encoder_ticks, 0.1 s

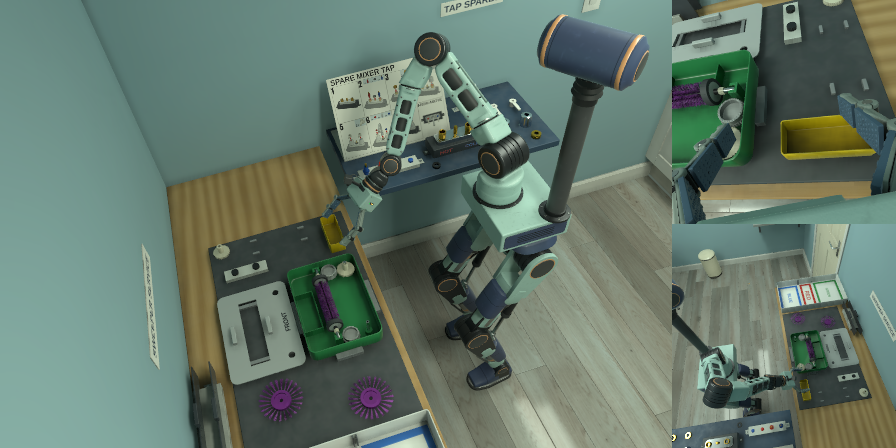R joints 71 47 46 136 -14 -26 140, 525 -124 110, 75 12 -65, 15 -99 0, 125. Torso joints 381. Base. Camera 726 1076 1490, -11 -66 -74, -95 28 -10
2856,2586,2573,3592,1887,1750,3644,125,381,0,0,2048

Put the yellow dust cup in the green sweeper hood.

2828,2577,2536,3576,1959,1731,3641,138,381,0,0,2048
